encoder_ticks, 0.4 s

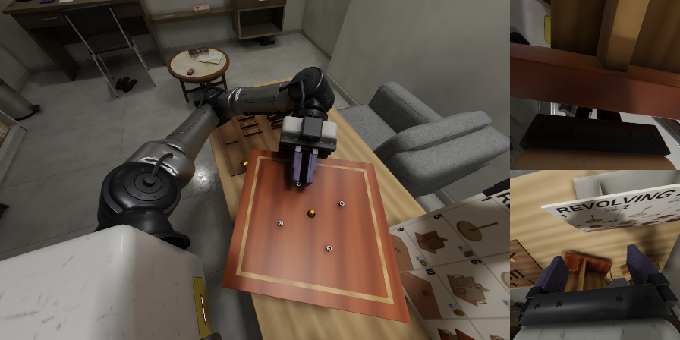R joints 109 3 -97 52 -71 97 -131, 627 5 299, 0 0 -100, 0 -100 0, 94. L joints 53 61 -33 127 -30 76 -53, 311 187 303, -47 -83 -31, 87 -50 -1, 11. Torso joints 241. Base. Head 71 58. Camera 182 65 576, 17 50 -85, 95 -33 0
3293,2078,946,2640,1239,3156,563,94,2646,2741,1672,3495,1705,2915,1446,11,241,0,0,2048,2856,2706

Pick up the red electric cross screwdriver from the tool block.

3293,2078,946,2641,1239,3155,563,94,2644,2742,1673,3496,1703,2914,1443,23,245,0,0,2048,2856,2706
